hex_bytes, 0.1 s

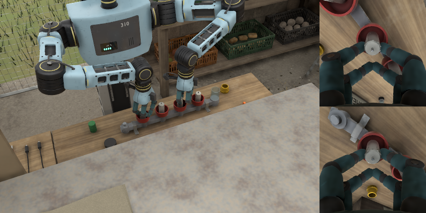R -86 889 863, 0 100 0, 54 0 84, 17, tips 18 -16 130, 19 17 130, -19 5 126, -19 -5 127. L 78 888 930, 0 100 0, 26 0 97, 17, tips 18 16 130, 19 -17 131, -19 -5 126, -19 5 126. Base. Camera 1783, -2 70 71, 100 3 0

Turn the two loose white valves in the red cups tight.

8008008007F580E81BFA7800800800800800800800800800800800800800800800800800800FC6800800800800800800800800800800800800800800800
